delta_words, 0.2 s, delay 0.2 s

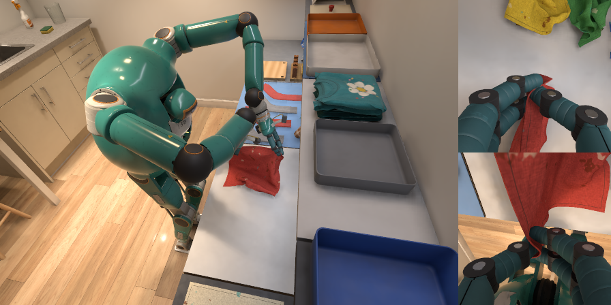R -36 731 740, -22 91 35, -21 30 -93, 0, tips 0 -2 145, 12 3 146, -12 3 147. L 142 732 707, 37 82 -42, -19 -38 -91, 0, tips 0 2 144, 12 0 146, -12 -1 146. Base. Camera 877, -5 71 70, 100 7 0

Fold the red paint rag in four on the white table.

R right 7 down 27 away 32 tipaway 2 open 1t500527481i500479487m500475485 L right 7 down 26 away 33 tipaway 1t500474483i500523486m500521486 B500500500
